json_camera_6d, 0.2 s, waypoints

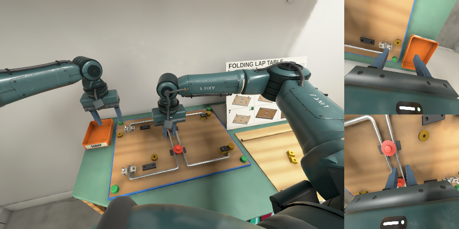R -11 75 522, 0 76 65, -97 15 -17, 21. L -246 22 523, 1 75 66, -97 16 -17, 67. Base. Head -19 41. Camera 468, 0 -75 -66
{"right": {"position": [-0.011, 0.075, 0.522], "rotation": [0.231, 0.634, -0.738, -0.973, 0.153, -0.172], "gripper": 0.021}, "left": {"position": [-0.246, 0.022, 0.523], "rotation": [0.234, 0.640, -0.732, -0.972, 0.160, -0.171], "gripper": 0.067}, "base": [0.000, 0.000, 0.000], "head": [-0.330, 0.720]}

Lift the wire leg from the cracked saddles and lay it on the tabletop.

{"right": {"position": [-0.008, 0.070, 0.526], "rotation": [0.236, 0.635, -0.736, -0.972, 0.163, -0.172], "gripper": 0.021}, "left": {"position": [-0.252, 0.022, 0.521], "rotation": [0.227, 0.641, -0.733, -0.974, 0.156, -0.165], "gripper": 0.067}, "base": [0.000, 0.000, 0.000], "head": [-0.330, 0.720]}
